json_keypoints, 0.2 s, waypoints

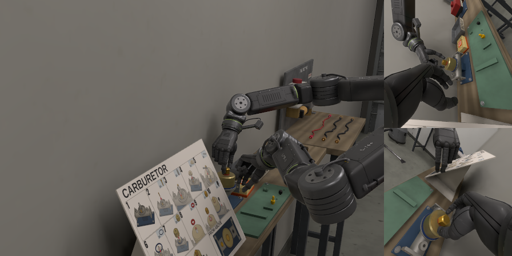R 596 -2 116, 0 1 -100, 1 100 1, 20, tips 12 17 104, 13 62 105, 6 36 62, -8 33 55, -18 33 50. L 497 128 128, 44 13 -89, -52 84 -14, 26, tips 12 -20 104, 20 -59 105, 5 -59 105, -8 -34 55, -18 -33 50. Base. Camera 95 1419 661, 39 -88 -27, -91 -42 5
{"right": {"points": [596.9, -2.6, 236.1, 596.2, -21.5, 116.0, 596.7, 18.2, 116.3], "thumb": [12.4, 16.8, 104.2], "index": [12.5, 61.8, 105.5], "middle": [5.6, 36.3, 62.4], "ring": [-7.9, 33.4, 55.0], "little": [-18.1, 33.0, 49.7]}, "left": {"points": [444.3, 113.2, 235.3, 484.5, 147.8, 125.3, 508.6, 109.1, 131.5], "thumb": [12.4, -20.1, 104.2], "index": [19.8, -58.7, 105.0], "middle": [4.9, -58.7, 105.2], "ring": [-8.3, -33.9, 55.4], "little": [-18.1, -32.8, 50.0]}, "base": [0.0, 0.0, 0.000]}

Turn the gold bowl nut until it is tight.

{"right": {"points": [596.4, -2.2, 235.4, 595.2, -18.5, 115.4, 597.8, 14.1, 115.4], "thumb": [12.4, 20.2, 104.2], "index": [12.5, 55.5, 105.5], "middle": [5.6, 36.4, 62.6], "ring": [-7.9, 33.8, 54.5], "little": [-17.9, 33.0, 48.9]}, "left": {"points": [444.6, 113.4, 235.2, 484.9, 148.0, 125.2, 508.9, 109.5, 131.4], "thumb": [12.6, -20.0, 104.2], "index": [19.8, -58.3, 105.5], "middle": [4.9, -58.7, 104.7], "ring": [-8.6, -34.0, 55.7], "little": [-17.8, -32.8, 49.4]}, "base": [-0.1, 0.0, 0.000]}
